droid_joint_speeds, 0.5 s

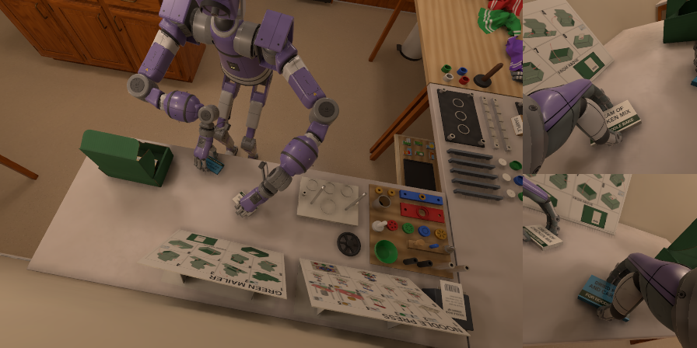R joints 91 18 -91 111 21 -89 108, 469 70 837, 8 22 -97, 99 -16 4, 51, tips 16 12 124, 21 78 125, 4 78 125, -13 78 121. L joints 94 60 -82 79 104 -39 -16, 582 278 836, -7 -22 -97, -89 45 -4, 51, tips 15 -13 125, 21 -79 126, 4 -79 125, -13 -79 121. Torso joints 405. Base. Camera 875 404 1826, -41 -10 -91, -35 93 5

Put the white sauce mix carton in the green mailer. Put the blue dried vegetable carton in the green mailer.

[0.25, 0.47, 0.22, 0.38, 0.40, 0.19, -0.42, 0.62, 0.000, 0.000, 0.000, 0.000, 0.000, 0.000, 0.000, 0.000, 0.000, 0.000, 0.000, 0.000, 0.18, 0.07, -0.06, 0.12, -0.02, -0.09, 0.13, 0.62, 0.000, 0.000, 0.000, 0.000, 0.000, 0.000, 0.000, 0.000, 0.000, 0.000, 0.000, 0.000, 0.002, 0.000, 0.000, 0.000]
